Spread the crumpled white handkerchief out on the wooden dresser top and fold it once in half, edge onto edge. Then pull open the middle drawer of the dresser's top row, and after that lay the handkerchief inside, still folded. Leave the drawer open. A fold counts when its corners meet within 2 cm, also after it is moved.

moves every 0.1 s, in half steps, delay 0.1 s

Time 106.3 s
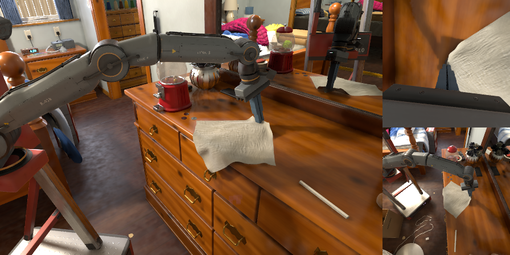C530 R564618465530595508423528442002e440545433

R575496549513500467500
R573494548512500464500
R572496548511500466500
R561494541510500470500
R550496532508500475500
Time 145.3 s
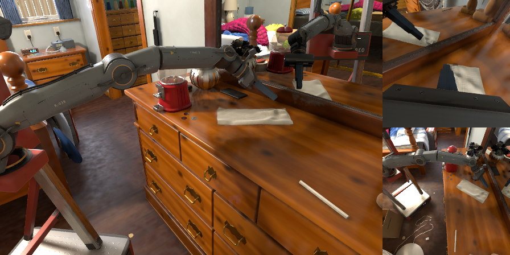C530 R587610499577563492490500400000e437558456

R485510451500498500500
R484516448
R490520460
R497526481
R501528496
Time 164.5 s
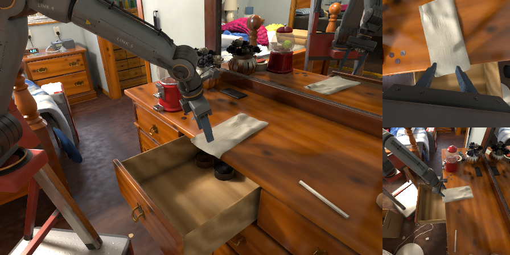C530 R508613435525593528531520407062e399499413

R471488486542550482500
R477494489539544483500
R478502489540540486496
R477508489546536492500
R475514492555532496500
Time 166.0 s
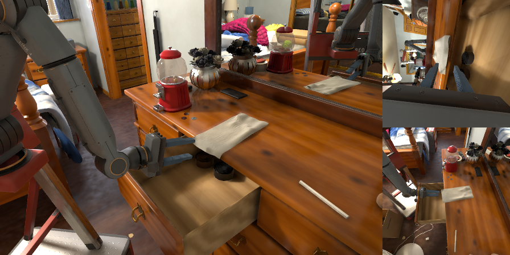C530 R495623431575527560479596483049e407504397

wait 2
R509500510500500500497
R520500521500500500493
R526502527
R526500527500500500491
R525500525
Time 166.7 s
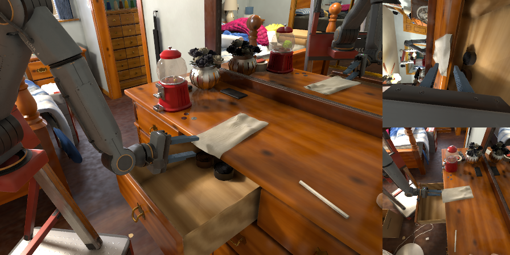C530 R499624435575528560478596483049e408505399

R520500521
R513500511
hold
hold
R500500500500500500460
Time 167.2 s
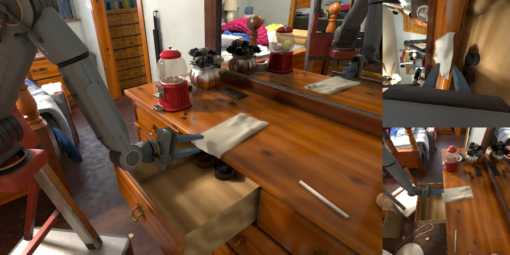C530 R503623439575528560478596483040e410506402

hold
hold
hold
hold
hold
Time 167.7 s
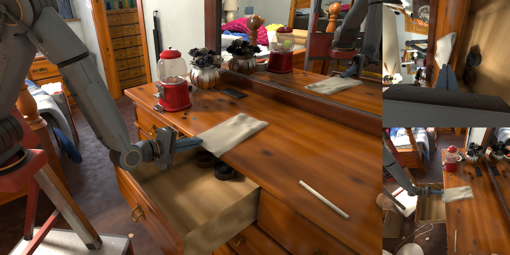C530 R503622439576526560480597484002e410506402

R494490498490500515500
R493472497481498527500
R489452496476498534500
R491444494475498535500
R489442496474498533500
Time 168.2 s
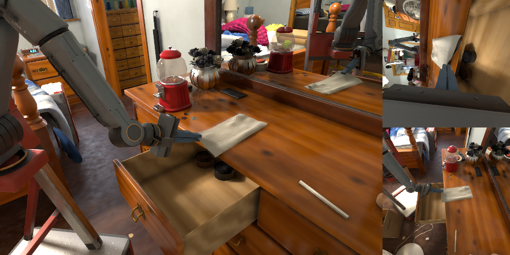C530 R502614438567550555461587470002e391494406

R491448494476498529500
R490450494476496527500
R489448496477494525500
R486446497476492523500
R483442500473488524500
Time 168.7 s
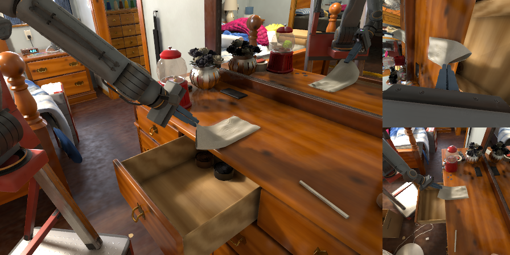C530 R499601437552572545445569452002e377489409

R479436498471486525500
R475432497470484527500
R474430494467484528500
R472430495467484528500
R468432494467482528500
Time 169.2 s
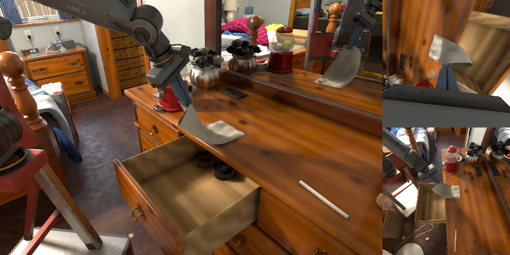C530 R493581436526593526441536428002e372488412

R466440493472476521500
R467450496479468515500
R468458498485462511500
R470462499486460507500
R469462496487458506500
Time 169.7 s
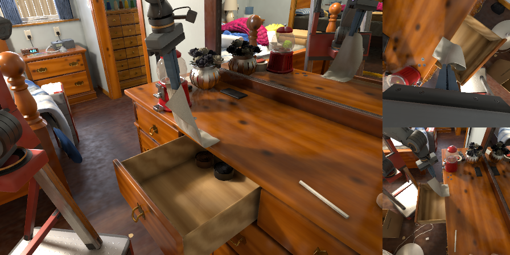C530 R485568435509599512462514409002e374489414

R467462498487458506500
R467464498489458506500
R467464498489458506500
R469468496489462506500
R473474498490466505500
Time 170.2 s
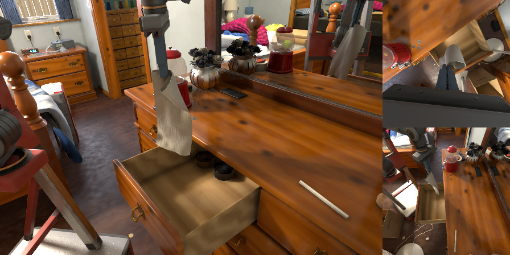C530 R476558434501600503498503400002e371488415

R484484498495478502500
R493494497497492501500
hold
hold
hold
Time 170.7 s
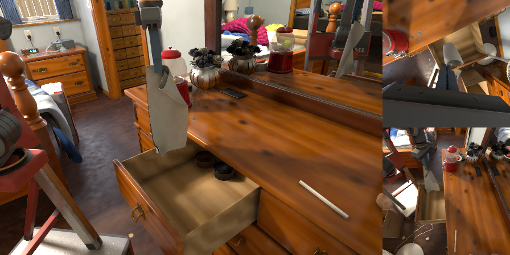C530 R474556434500600500507500400002e370488415

hold
hold
hold
hold
hold
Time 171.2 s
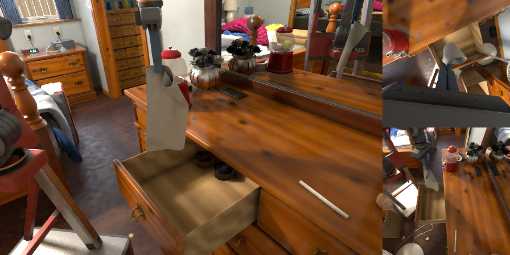C530 R474556434500600500507500400002e370488415

hold
hold
hold
hold
hold
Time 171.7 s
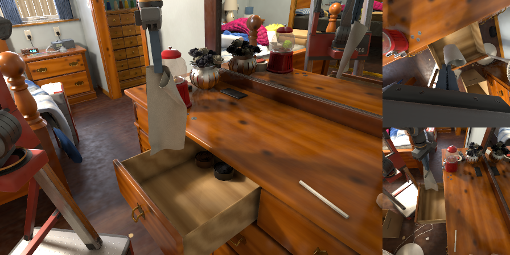C530 R474556434500600500507500400002e370488415

hold
hold
hold
hold
hold
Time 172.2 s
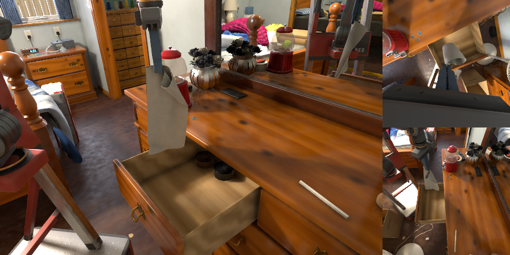C530 R474556434500600500507500400002e370488415

hold
hold
hold
hold
hold
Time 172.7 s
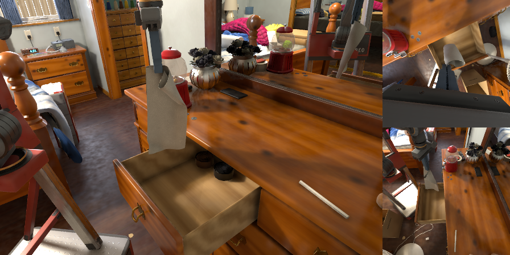C530 R474556434500600500507500400002e370488415

hold
hold
hold
hold
hold
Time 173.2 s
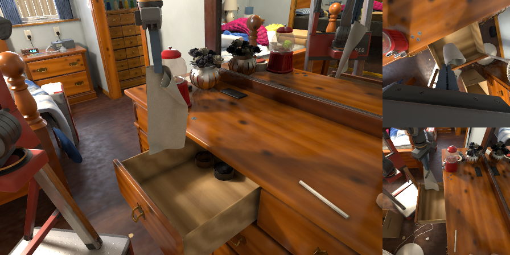C530 R474556434500600500507500400002e370488415

hold
hold
R513510484500496500500
R528522462500492500500
R543534440500488500500
R550540427500486500500
